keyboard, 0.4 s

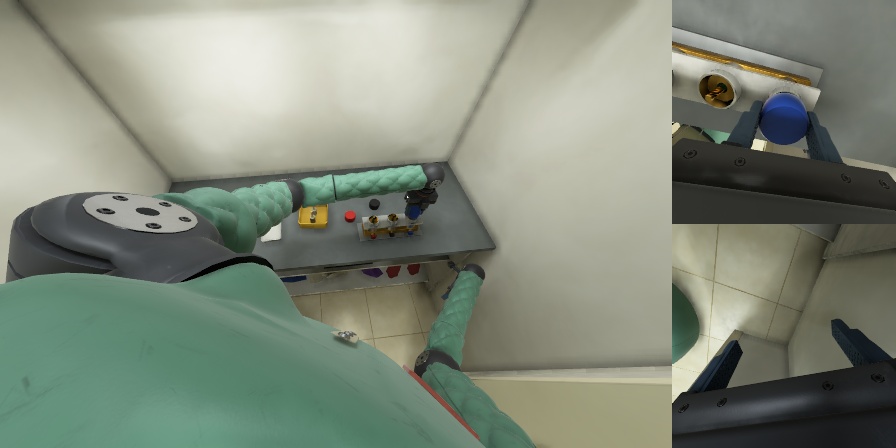R 566 1100 351, 0 100 0, 78 0 62, 110. L 326 758 573, -1 100 0, 99 1 14, 51. Base. Head 34 55. Camera 1677, 0 83 56, 100 0 0

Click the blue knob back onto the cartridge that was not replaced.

L> f6 x10
